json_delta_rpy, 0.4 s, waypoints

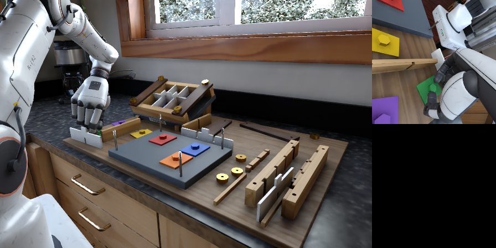R 412 425 26, -16 13 -98, -64 -77 0, 14, tips 24 42 154, 24 92 157, 9 61 105, -14 57 93, -31 55 84. Base. Camera 76 -392 334, 65 68 -33, 72 -70 -3

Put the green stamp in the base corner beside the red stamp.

{"arm": {"position": {"x": 0.4, "y": -0.3, "z": -3.4}, "rotation": {"roll": 0.1, "pitch": 0.0, "yaw": 0.0}, "grip": 0.07, "thumb": {"thumb_x": 0.0, "thumb_y": 5.0, "thumb_z": 0.0}, "index": {"index_x": 1.0, "index_y": -6.0, "index_z": -1.0}, "middle": {"middle_x": -0.1, "middle_y": 0.3, "middle_z": 0.4}, "ring": {"ring_x": 0.0, "ring_y": 0.0, "ring_z": -0.6}, "little": {"little_x": 0.2, "little_y": 0.0, "little_z": 0.1}}, "base": {"forward": -0.1, "left": -0.2, "turn_left": 0.0}}
